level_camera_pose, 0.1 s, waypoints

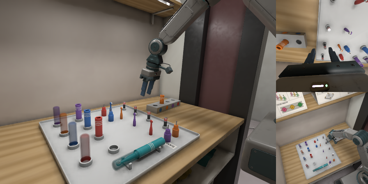R 46 151 714, -19 97 15, -59 1 -80, 45. Base. Camera 284, 1 21 98, 100 -3 0
R511538429481597515441501420045 B500500500

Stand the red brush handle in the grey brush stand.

R500538412478597512452500412045 B501500500
